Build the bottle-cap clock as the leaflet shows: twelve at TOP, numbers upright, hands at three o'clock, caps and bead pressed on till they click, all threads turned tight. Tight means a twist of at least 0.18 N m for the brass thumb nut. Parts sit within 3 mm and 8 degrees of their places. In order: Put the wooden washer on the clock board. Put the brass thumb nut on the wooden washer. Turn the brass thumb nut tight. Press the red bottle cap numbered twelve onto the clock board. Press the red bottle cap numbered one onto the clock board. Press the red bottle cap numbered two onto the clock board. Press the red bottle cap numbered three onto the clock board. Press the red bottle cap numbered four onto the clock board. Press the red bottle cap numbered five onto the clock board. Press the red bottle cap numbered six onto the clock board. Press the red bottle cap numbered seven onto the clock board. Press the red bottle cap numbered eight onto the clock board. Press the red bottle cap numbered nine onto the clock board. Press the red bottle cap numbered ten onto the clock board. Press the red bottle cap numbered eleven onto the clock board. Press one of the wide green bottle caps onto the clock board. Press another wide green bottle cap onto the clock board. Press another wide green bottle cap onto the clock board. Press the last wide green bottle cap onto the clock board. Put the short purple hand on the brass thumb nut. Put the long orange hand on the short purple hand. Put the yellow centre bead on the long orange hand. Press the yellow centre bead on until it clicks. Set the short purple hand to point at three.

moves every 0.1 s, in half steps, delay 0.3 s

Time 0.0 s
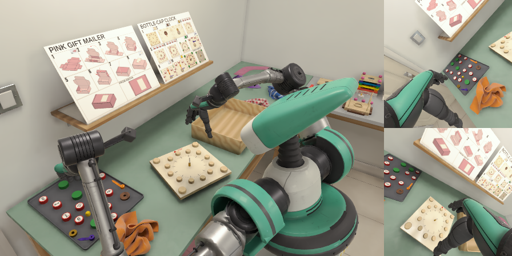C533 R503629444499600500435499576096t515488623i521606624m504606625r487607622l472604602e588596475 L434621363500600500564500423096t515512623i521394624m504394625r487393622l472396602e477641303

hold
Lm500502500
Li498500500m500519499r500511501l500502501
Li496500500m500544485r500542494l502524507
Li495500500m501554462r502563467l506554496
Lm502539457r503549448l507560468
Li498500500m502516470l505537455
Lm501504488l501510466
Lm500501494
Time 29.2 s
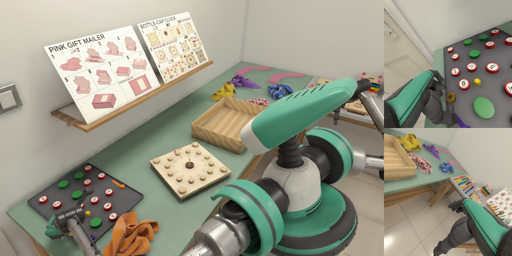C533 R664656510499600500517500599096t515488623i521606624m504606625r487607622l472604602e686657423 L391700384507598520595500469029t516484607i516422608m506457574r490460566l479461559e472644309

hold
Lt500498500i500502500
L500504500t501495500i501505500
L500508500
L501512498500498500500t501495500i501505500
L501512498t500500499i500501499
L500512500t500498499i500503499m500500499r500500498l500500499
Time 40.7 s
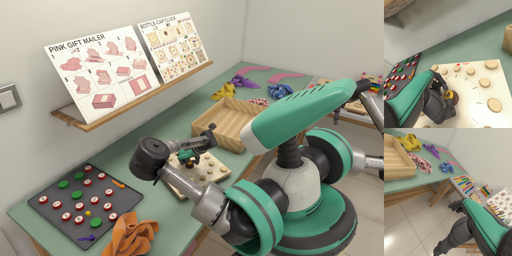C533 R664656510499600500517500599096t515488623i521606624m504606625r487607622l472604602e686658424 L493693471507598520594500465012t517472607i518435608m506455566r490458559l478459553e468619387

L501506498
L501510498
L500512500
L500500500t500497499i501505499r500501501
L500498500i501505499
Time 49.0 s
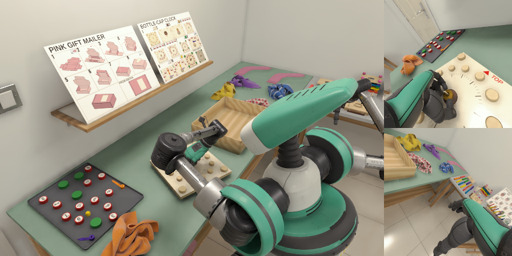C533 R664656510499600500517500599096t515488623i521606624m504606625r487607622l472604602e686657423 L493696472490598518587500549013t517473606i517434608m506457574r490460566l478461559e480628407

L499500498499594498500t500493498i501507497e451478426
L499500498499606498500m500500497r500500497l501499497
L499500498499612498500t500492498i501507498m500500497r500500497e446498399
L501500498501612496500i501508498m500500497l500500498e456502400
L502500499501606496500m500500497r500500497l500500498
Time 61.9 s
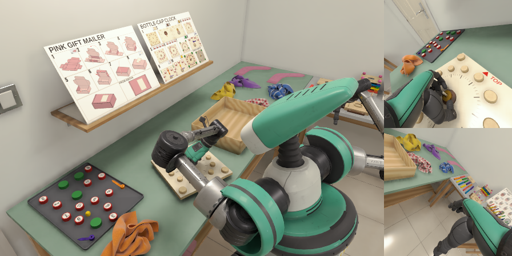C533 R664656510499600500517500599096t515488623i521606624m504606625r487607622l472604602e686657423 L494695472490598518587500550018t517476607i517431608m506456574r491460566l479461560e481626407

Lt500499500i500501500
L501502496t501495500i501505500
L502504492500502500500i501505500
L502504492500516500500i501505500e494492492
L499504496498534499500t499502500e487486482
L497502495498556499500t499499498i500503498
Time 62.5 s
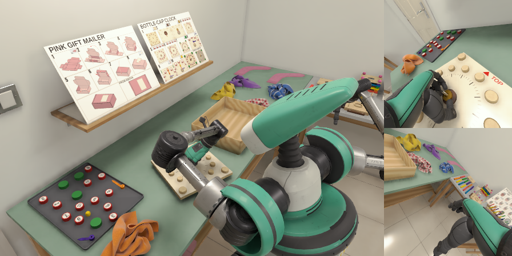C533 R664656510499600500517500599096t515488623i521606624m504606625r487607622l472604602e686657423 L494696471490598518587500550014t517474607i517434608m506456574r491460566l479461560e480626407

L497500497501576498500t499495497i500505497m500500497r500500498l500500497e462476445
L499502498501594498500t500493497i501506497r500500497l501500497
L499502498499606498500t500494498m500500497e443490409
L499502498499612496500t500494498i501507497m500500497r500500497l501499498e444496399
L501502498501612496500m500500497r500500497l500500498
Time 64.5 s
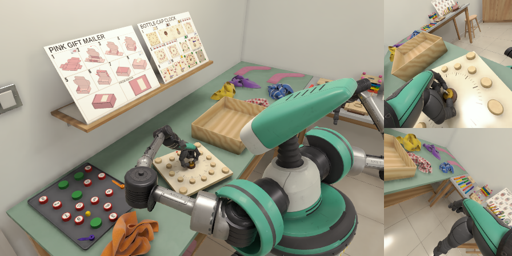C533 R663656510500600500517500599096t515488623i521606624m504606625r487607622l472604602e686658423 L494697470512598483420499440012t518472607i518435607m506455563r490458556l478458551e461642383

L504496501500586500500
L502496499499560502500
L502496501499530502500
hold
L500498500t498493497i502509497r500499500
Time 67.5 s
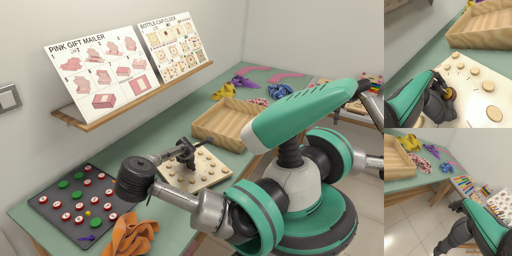C533 R664656510499600500517500599096t515488623i521606624m504606625r487607622l472604602e686657423 L495696470519598508540499408017t517476606i517431608m506457574r490460566l479461560e461622371

L499498502499388504500
L501496502499388504500e560500604
L504498501497390503500
L504498501497406503500t500499500
L504498501498428501500e540520555
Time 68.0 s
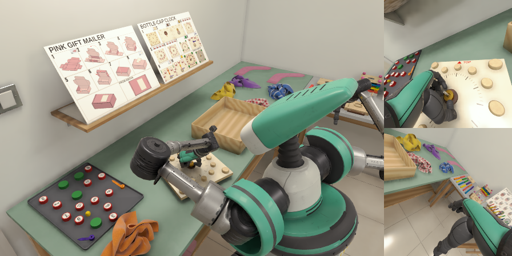C533 R664656510499600500517500599096t515488623i521606624m504606625r487607622l472604602e686657423 L494696471503598522599499488018t517476606i517431608m506457574r490460566l479461560e472620394

L504498501498452501500
L502498499499476502500
L502500499500492500500
hold
hold
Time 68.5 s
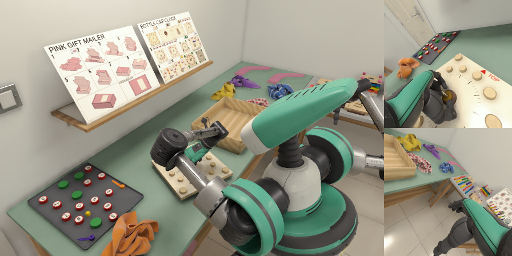C533 R664656510499600500517500599096t515488623i521606624m504606625r487607622l472604602e686657423 L494695471491598518590500544017t517476606i517431608m506457574r490460566l479461560e480623406

L501504496t500499500i500501500
L504506495498502499500t500495500i500505500
L502506494498516499500
L501502496500534500500t500501500i501505500
L497502495501558498500t500500499i500501499e472480461
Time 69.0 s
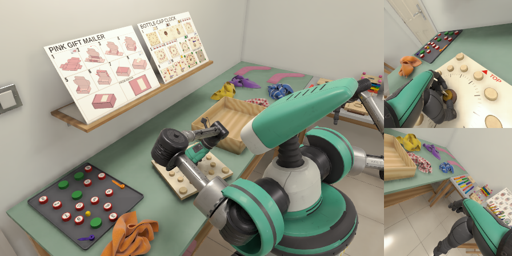C533 R664656510499600500517500599096t515488623i521606624m504606625r487607622l472604602e686657423 L495696471491598518589500545016t517475606i517431608m506457574r490460566l479461560e481624406

L497502497499578498500t500497498i501503498m500500498r500499499l500500498
L497502497499596498500t501493497i501506497m500500497r500500497l501500497e453480424
L498500499501608496500t500493498m500500497r500500497
L499500498501612496500t500493498i501507498m500500497r500500497l501499497e442504396
L501500498501612496500m500500497r500500497e452510399
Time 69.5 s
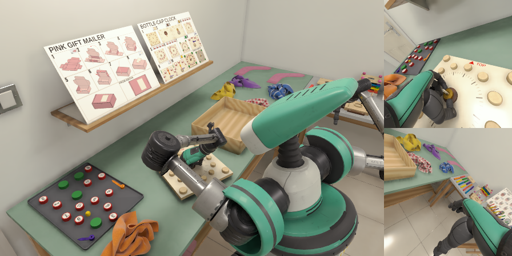C533 R664656510499600500517500599096t515488623i521606624m504606625r487607622l472604602e686657423 L495697470502598520599500488011t518473606i518435607m507457572r490460564l479461558e472620395

L502500499501604496500m500500497r500500497l500500498
L504500499501592496500m500500497r500500497l500500498e482504441
L504500499501584496500
L502500501501574496500m500500497r500499497l500499498e495506482
L503498503503568497500m500500497l500499498
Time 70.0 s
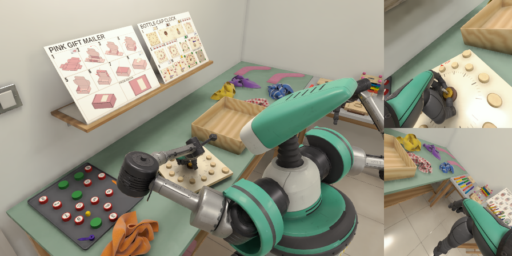C533 R663656510499600500517500599096t515488623i521606624m504606625r487607622l472604602e686657423 L494697470517598510553499415010t518471606i517434608m507457568r490460560l479461555e462621375

L505496504503566497500i501509497e484556498
L505496504502570499500m500499498r500499499l500499499
L505496504502574499500
L505496504502576499500
L505496505501590498500m500499500r499499499e512546560
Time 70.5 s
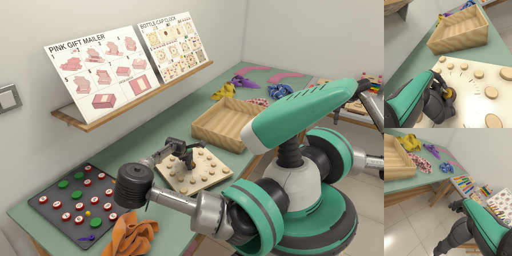C533 R664656510499600500517500599096t515488623i521606624m504606625r487607622l472604602e686657423 L495697470520598497489499401010t517471606i517434608m507456564r490459557l478459552e459627370

L505496505501606498500
L507496504502614499500e543530606
L507496504502614499500e558516610
L506496502500614500500e573508615
L506496502500614500500
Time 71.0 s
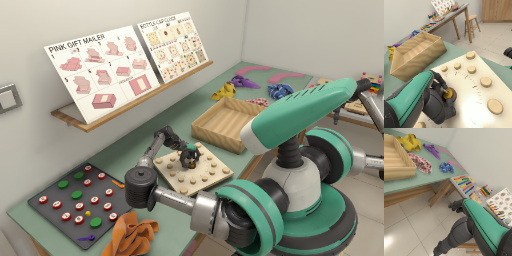C533 R664656510499600500517500599096t515488623i521606624m504606625r487607622l472604602e686658423 L495698470512598482419499441011t518471606i517435608m507455563r490458556l478459551e461642383

L504496501500598500500
L502496499499576502500e562494559
L501496498499546504500
hold
L498496499499504502500
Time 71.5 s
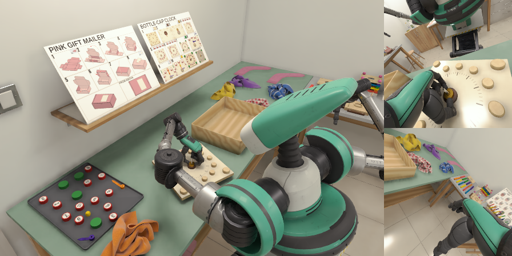C533 R664656511499600500517500599096t515488623i521606624m504606625r487607622l472604602e686657423 L496698470495598480406502533012t518472607i517435608m507455563r490458556l478459551e479645409

hold
hold
L500500500500500500500
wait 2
L500498500
Lt499494498i502508496r500499500
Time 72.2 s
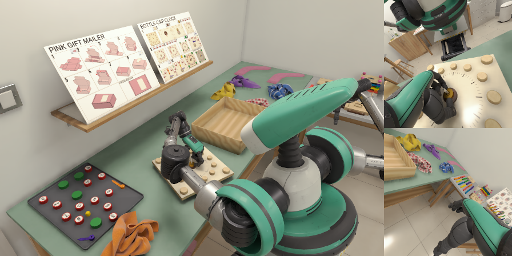C533 R664656510499600500517500599096t515488623i521606624m504606625r487607622l472604602e686657423 L496698470491598481411501546012t518472606i517435608m507455563r490458556l478459551e484644413

L500498500500498500500t500497499i501504498
L498496499499496502500t500501500i500500501r500501500
L498496499499494502500i499499500r500501500
L498498499500492500500t500502500i500499500
L500498500500484500500t500503500i500498499
L500498500500470500500t500504500i500497499
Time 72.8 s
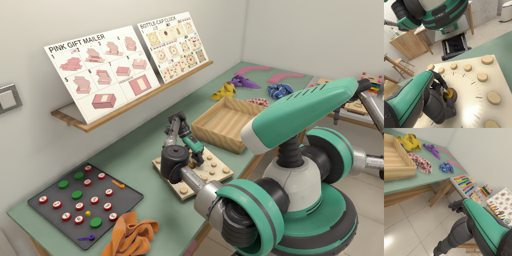C533 R664656510499600500517500599096t515488623i521606624m504606625r487607622l472604602e686657423 L495698470491598481410500544013t518472607i517434609m507455563r490458556l478459551e484644413

L498500499500450500500t500502500
L496500499500430500500t499500500m500501504r500500503l500501501e445500445
L496500499500412500500m500501506r500501504l501502505
L496498499500396500500m500500506r500501507l500501504e427492400
L497498497501388498500m500500506
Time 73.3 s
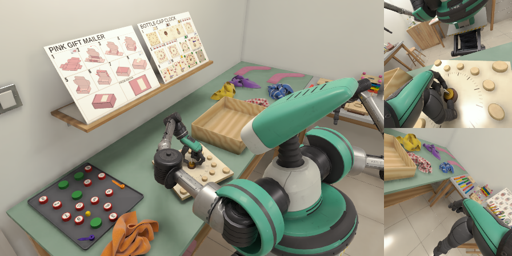C533 R664656511499600500517500599096t515488623i521606624m504606625r487607622l472604602e686657423 L495697470498598478400499508018t518476607i517430608m507455564r490458557l478459552e475645405

L497498497502386499500m500501505r500501504l500500502e443478386
L497498495502392501500r500500502
L499498496500400500500m500500502r500500502e476452416
L499500496500408500500l501500502e491436443
L497500495502418501500
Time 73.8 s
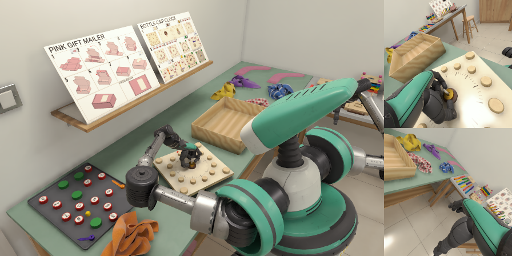C533 R664656510499600500517500599096t515488623i521606624m504606625r487607622l472604602e686657423 L495697470514598484431499428017t517476607i517430608m507456573r490460564l478460556e461642384

L497500495502428501500
L499498496500432500500l500500501e509454492
L501500496498432501500e506476502
L501500496498428501500l500501501
L500498500499426502500
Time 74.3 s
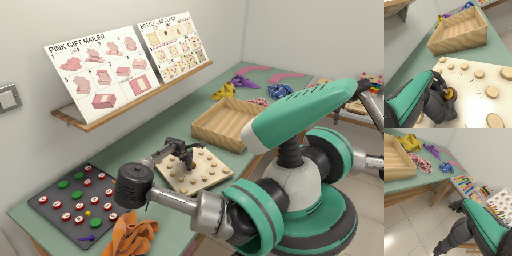C533 R664656510499600500517500599096t515488623i521606624m504606625r487607622l472604602e686657423 L495697470521598500500500400017t517476607i517430608m507456574r490460566l479460559e459627370

L500500500499416504500e516486546
L500500500499400504500
L500498500499388504500e542482593
L499498502499384504500
L501496502498384506500e562502609
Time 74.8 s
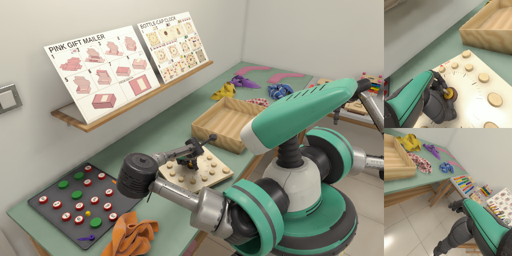C533 R664656510499600500517500599096t515488623i521606624m504606625r487607622l472604602e686658423 L495696470516598513566499425017t517476607i517430608m507456574r490460566l478461560e462622374

L503498503499384504500
L503496503499398504500e556520581
L502498501498420501500t501499499
L502498501498448499500
L502500499498474499500
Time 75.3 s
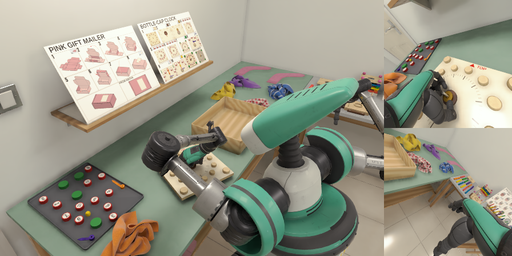C533 R664656510499600500517500599096t515488623i521606624m504606625r487607622l472604602e686657423 L495696471496598522598500519018t517476607i517430608m507456574r490460566l478461560e475621399

L502500499498490499500
hold
hold
Li500501499
L503502497t500495501i500505500
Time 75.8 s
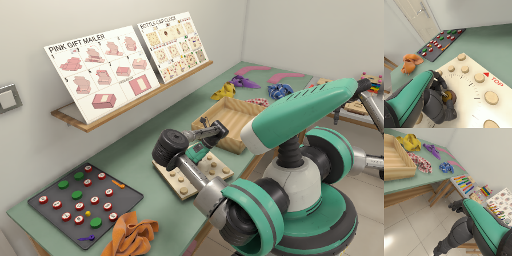C533 R664656510499600500517500599096t515488623i521606624m504606625r487607622l472604602e686657423 L495696471490598518587500550017t517476606i517430608m507456574r490460566l478461560e481625407

L508506494500502500500
L506506493500516500500t500496500i501505500
L501504496498534499500t499502500
L497502497498558499500t499500498i500503498e473478463
L497502497501578498500t500496498i501505498m500500497r500500497l501500498
L497500495501596498500t500495498i501505498e451478426
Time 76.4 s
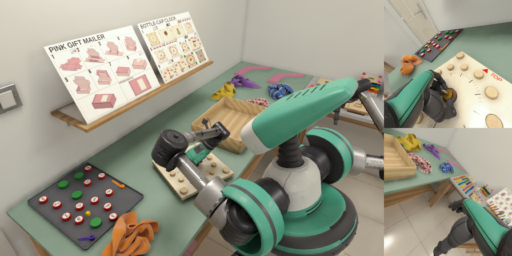C533 R664656511499600500517500599096t515488623i521606624m504606625r487607622l472604602e686657423 L496697470491598518591500543012t518473607i518434608m507456574r490460566l478461560e480625407

L499500498499608498500t500495498i501505498m500500497r500500497l501499497
L499500498499614496500t500494498i501506498m500500497r500500497e444494397
L501502498501614496500i501507497m500500497l501500497
L502500499501606496500m500500497r500500497l500500498e463514412
L502500499501596496500m500500497l500500498e479502434
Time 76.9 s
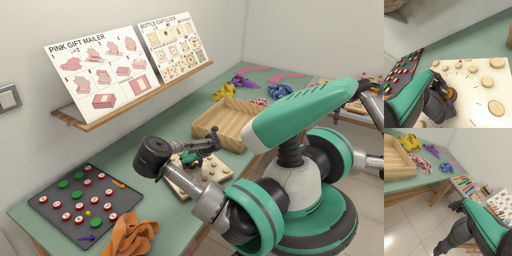C533 R664656510499600500517500599096t515488623i521606624m504606625r487607622l472604602e686657423 L496697470507598518593500463011t518472606i518435607m507456571r490460563l479461557e470620391

L502500499501586496500t499496498m500500497r500499497l500500498
Re499500502 L502500499501576496500m500500497l500499498e493502475
L504498501503568497500m500500497r500499498l500499498
L505498504503566497500m500499498r500499498e482552489
L505496504503568497500l500499499e480586503
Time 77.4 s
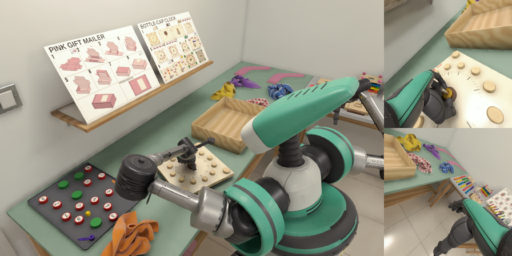C533 R664656510499600500517500599096t515488623i521606624m504606625r487607622l472604602e686657423 L496697470519598504528499404011t518471606i517434607m507456566r490459559l479460553e461621371

L505496504501572498500m500499499r499499499l500499499
L505496504501576498500
L507496504501590498500
L507496506501604498500e524542582
L507496506501614498500e541528603
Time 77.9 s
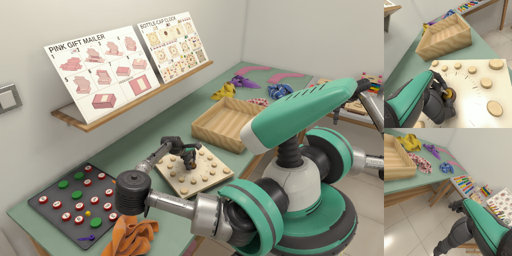C533 R663656510500600500517500599096t515488623i521606624m504606625r487607622l472604602e686658424 L495697469518598492466499406012t517472606i517435608m507455563r490458556l478459551e458635371

L507496504501616498500e555518612
L507496504501616498500e571510614
L508496502500612500500e581502609
L506496502499596502500e575498586
L504496501498574501500
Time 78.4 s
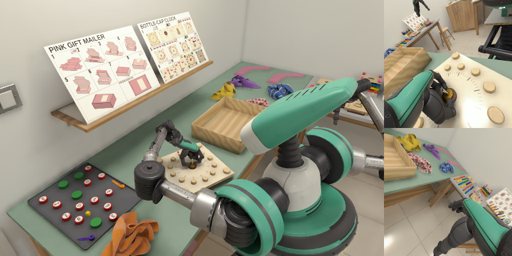C533 R664656510500600500517500599096t515488623i521606624m504606625r487607622l472604602e686658424 L496698469505598480403500476012t518472607i518436607m507455563r490458556l478459551e466645392

L502496501498542501500
L502496501499516502500
hold
hold
L500496500499496502500t499497498i500504498
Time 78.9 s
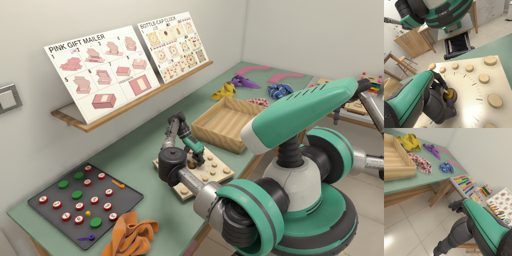C533 R664656510499600500517500599096t515488623i521606624m504606625r487607622l472604602e686658424 L496698469492598481409501541012t518472607i518436608m507455563r490458556l478459551e482645411

L500496500499494502500t500499500i500501500
L500496500500494500500t500501500i500499500
L502496501500492500500t500502500i500499500
L500498500498480499500t500503500i500498500
L498500499498464499500t500503500i500497500
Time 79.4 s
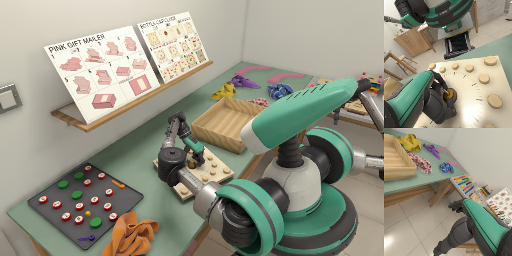C533 R664656510499600500517500599096t515488623i521606624m504606625r487607622l472604602e686658424 L496698469492598481408500539013t518473607i517435608m507455563r490458556l478459551e481645411

L498500499500444500500m500500501e456496456
L496498501500426500500t499500499m500501505r500502503l500501504
L496498499500408500500m500501506r500502506l500501503
L497500497500394500500i500499500m500500506l501502506e432492397
L497498497500388500500m500500506l501501504
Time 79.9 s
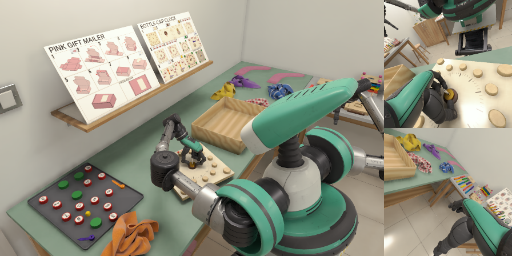C533 R664656511499600500517500599096t515488623i521606624m504606625r487607622l472604602e686658424 L496697470498598479400500507018t518476607i517431608m507455563r490458556l478459551e476645406

L497498497502390501500m500501505r500500502l500500503
L499500496502398501500r500500502l500500502e468464410
L499500496502406501500e483440429
L497500495500414500500r500500502
L497498495500424500500l501500501
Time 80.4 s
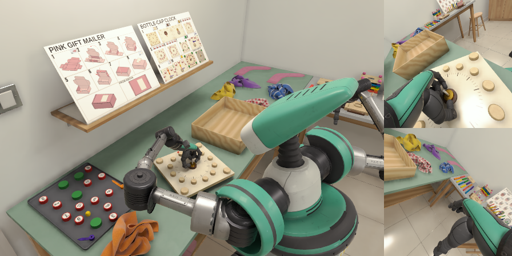C533 R664656510499600500517500599096t515488623i521606624m504606625r487607622l472604602e686658424 L496697470515598486438498422017t517476606i517430608m507456573r490460563l478460558e460642381

L499500496500430500500r500500502
L499500496500430500500m500500501e509464496
L501500496499426502500
L501500498499422502500
L500498500499412502500
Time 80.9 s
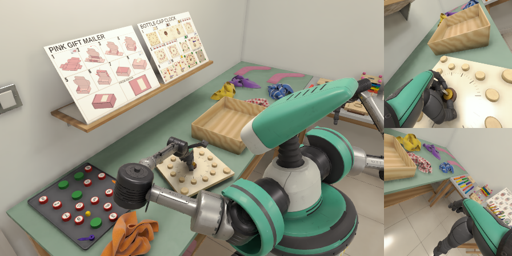C533 R664656510499600500517500599096t515488623i521606624m504606625r487607622l472604602e686658424 L496697470521598500506499400017t517476606i517430608m507457574r490460566l479461560e459627370

L500498500499400504500
L499498502499392504500e535490589
L499498502499388504500
L501498502498388506500e557496606
L503498503499388504500
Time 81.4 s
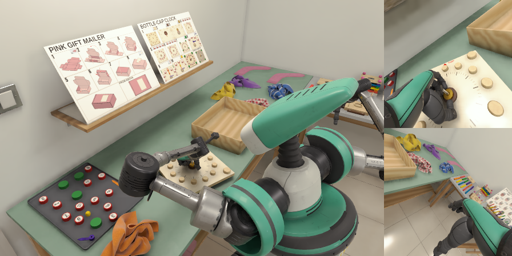C533 R664656510499600500517500599096t515488623i521606624m504606625r487607622l472604602e686658424 L496696470514598516576499435017t517476606i517430608m507457574r490460566l479461560e462623377

L503496503499400504500
L504498501498420501500e545518561
L504498499498448501500
L502498499498472501500
L501500498498488499500
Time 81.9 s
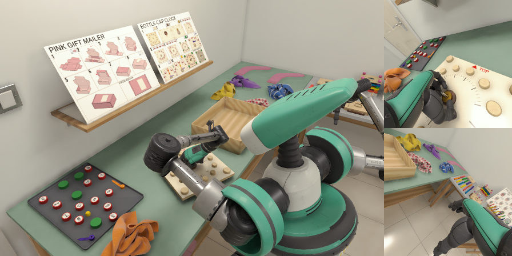C533 R664656511499600500517500599096t515488623i521606624m504606625r487607622l472604602e686658424 L496696471495598521597500525017t517476606i517430608m507457574r490460566l479461560e475625401

L500500500
hold
hold
L504504495t500497500i500503500
L505508491500502500500t500495500i500505500
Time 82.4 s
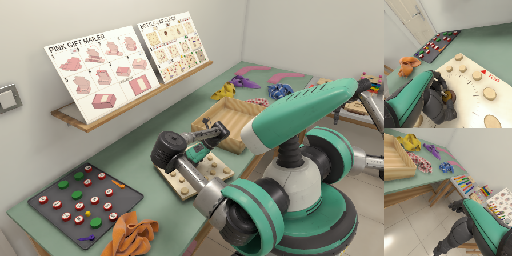C533 R664656510499600500517500599096t515488623i521606624m504606625r487607622l472604602e686658424 L496696471491598518590500543017t517476606i517430608m507457574r490460566l479461560e480626406

L502506492500516500500i500505500
L499502496500534500500t500502500i501505500
L497502497501556498500t500500499i501502499
L497502497501576498500t500496498i501504497m500500497r500499498l500500498e460478443
L497500497499594498500t500493497i501506496r500500497
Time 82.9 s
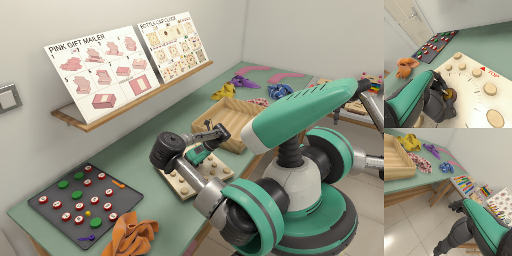C533 R664656510499600500517500599096t515488623i521606624m504606625r487607622l472604602e686658424 L497697470492598519593500536012t517473607i517434608m507457574r490460566l479461560e479626406

L499500498499606498500t500493498m500500497l501500497e445490407
L499500498501612496500t500493498i501508498m500500497r500500497e448498398
L501500498501612496500m500500497r500500497l501499497
L502500499501604496500i501509497m500500497r500500497e466514415
L503502497501596496500m500500497r500500497l500500498e480502438
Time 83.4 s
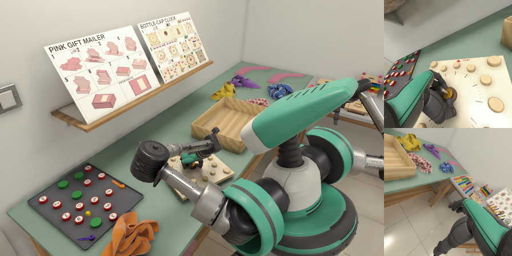C533 R664656511499600500517500599096t515488623i521606624m504606625r487607622l472604602e686658424 L496697470509598518590500457011t518472606i518435607m507457571r490460563l479461557e468623389

L503502497501586496500m500500497r500499497l500500498e492494462
L502500499502574499500
L502498501502568499500m500500497r500499498l500499498
L503498503501566498500e487550501
L503498505501570496500
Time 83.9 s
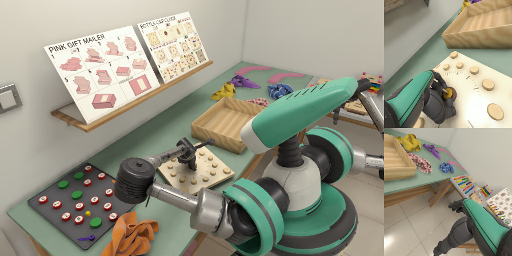C533 R664656511499600500517500599096t515488623i521606624m504606625r487607622l472604602e686658424 L496697469520598504524499403011t518471606i517434608m507456566r490459559l479460553e460623370

L503498503501576496500t500494497m500499499r500499499l500499499
L505496504502582499500
L505496504502596499500e515546565
L505496504501608498500r500499499
L507496504501612498500
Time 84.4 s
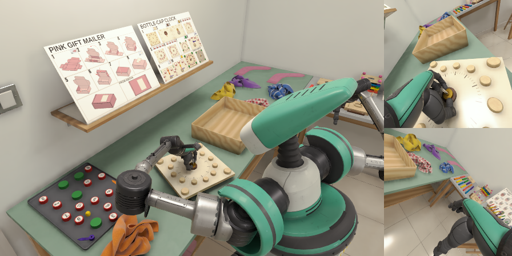C533 R663656510499600500517500599096t515488623i521606624m504606625r487607622l472604602e686658424 L496698469518598491460499409011t518472607i517435608m507456563r490458557l478458551e458635371

L505496504500612500500e558514610
L505496504502614501500
L506496502502608501500
L504496501499588502500e568494576
L502496501499562504500
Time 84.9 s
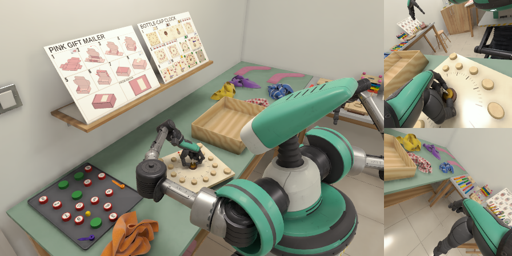C533 R664656510500600500517500599096t515488623i521606624m504606625r487607622l472604602e686658424 L496698469501598480400500494011t518472607i517436608m507455563r490457556l478458551e471645400

L502496501499532504500
hold
L500496500499502502500
hold
hold
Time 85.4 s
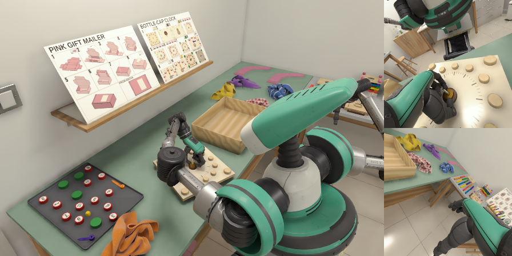C533 R664656510499600500517500599096t515488623i521606624m504606625r487607622l472604602e686658424 L497698469492598481409501541011t518472607i517436608m507455563r490457556l478458551e481645410

L499496502499496502500t499495498i501505498
L499496502499494502500t500499500i500501500
L500496500500494500500t500501500i500499500
L500496500500492500500t500502500
L500498500500480500500t500502500i500498499
